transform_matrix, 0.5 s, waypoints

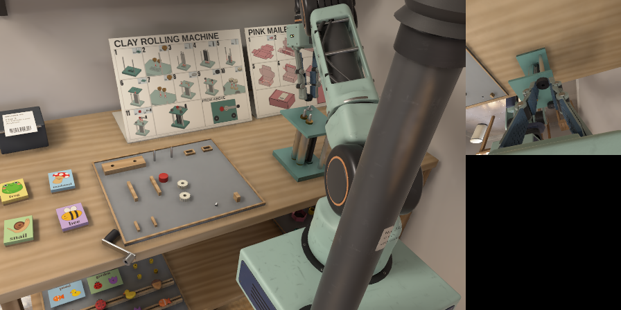R 531 -292 200, -38 2 -93, -4 -100 0, 25. Base. Camera -280 430 698, 70 -43 -57, -47 -88 9
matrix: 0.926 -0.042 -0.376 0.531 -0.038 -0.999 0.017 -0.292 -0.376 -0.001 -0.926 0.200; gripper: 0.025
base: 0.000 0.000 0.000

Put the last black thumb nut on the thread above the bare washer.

matrix: 0.926 -0.041 -0.375 0.515 -0.038 -0.999 0.016 -0.291 -0.375 -0.001 -0.927 0.200; gripper: 0.000
